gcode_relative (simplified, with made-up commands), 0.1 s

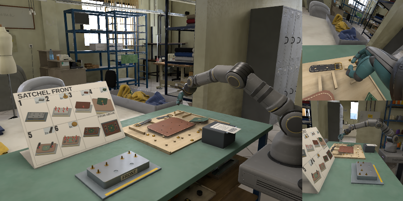R 693 -66 91, 35 22 -91, 66 -75 7, 2, tips 15 29 90, 16 50 91, 5 37 62. Base. Camera -170 975 450, 70 -67 -24, -69 -72 -1

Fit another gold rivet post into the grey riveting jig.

G91 G1 X10.1 Y-16.1 Z-7.0 A0.2 B-0.2 C-0.2 S2.2
